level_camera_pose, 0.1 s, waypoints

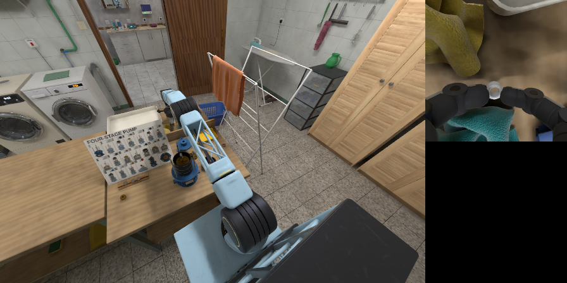R -348 800 971, -7 99 9, -16 -10 98, 12, tips 0 -20 158, 30 115 164, 0 15 160, -30 118 162. Base. Camera 1631, 0 73 68, 100 0 0
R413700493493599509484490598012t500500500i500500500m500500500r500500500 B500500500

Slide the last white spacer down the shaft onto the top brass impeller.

R415688487493599509483490598000t500505498i500492505m500492496r500492506
